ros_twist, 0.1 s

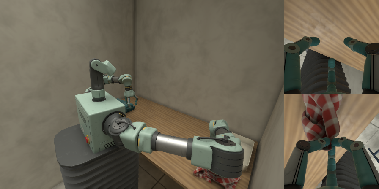R 457 -427 918, 1 0 -100, -100 -9 -1, 3, tips 0 -12 145, 8 4 144, -7 4 143. L 388 272 1021, 12 -7 -99, 95 -26 14, 59, tips 0 38 146, 32 -19 147, -33 -19 146. Base. Camera -174 -641 1531, 56 75 -36, 81 -59 2

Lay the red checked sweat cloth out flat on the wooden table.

right_twist: {linear: {x: 0.000, y: 0.000, z: 0.000}, angular: {x: 0.00, y: 0.00, z: 0.00}}
right_gripper: {position: 0.000}
right_thumb: {thumb_x: 0.000, thumb_y: 0.000, thumb_z: 0.000}
right_index: {index_x: 0.000, index_y: 0.000, index_z: 0.000}
right_middle: {middle_x: 0.000, middle_y: 0.000, middle_z: 0.000}
left_twist: {linear: {x: 0.000, y: 0.000, z: 0.000}, angular: {x: 0.00, y: 0.00, z: 0.00}}
left_gripper: {position: 0.060}
left_thumb: {thumb_x: 0.000, thumb_y: 0.000, thumb_z: 0.000}
left_index: {index_x: 0.000, index_y: 0.000, index_z: 0.000}
left_middle: {middle_x: 0.000, middle_y: 0.000, middle_z: 0.000}
cmd_vel: {linear: {x: 0.000, y: 0.000}, angular: {z: 0.00}}
